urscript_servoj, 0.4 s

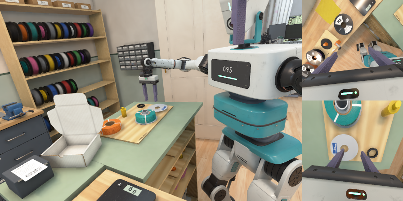R joints 129 102 -117 107 -94 104 -31, 309 -537 940, 0 0 -100, 60 -80 0, 68. L joints -5 144 41 81 -34 115 -151, 326 295 1307, 0 0 -100, 0 -100 0, 128. Torso joints 342. Base. Camera 649 545 1330, -28 -90 -33, -93 34 -12
servoj([2.2561, 1.7877, -2.0342, 1.8656, -1.6383, 1.8108, -0.5407]) # right
rq_move(120) # right
servoj([-0.0934, 2.5162, 0.7075, 1.4204, -0.5892, 2.0098, -2.6417]) # left
rq_move(0) # left
set_torso([0.342])
set_base([0.000, 0.000, 0.0000])

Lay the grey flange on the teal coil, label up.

servoj([2.1791, 1.8069, -2.0696, 1.8668, -1.6672, 1.7036, -0.5715]) # right
servoj([-0.0935, 2.5177, 0.7080, 1.4183, -0.5894, 2.0113, -2.6426]) # left
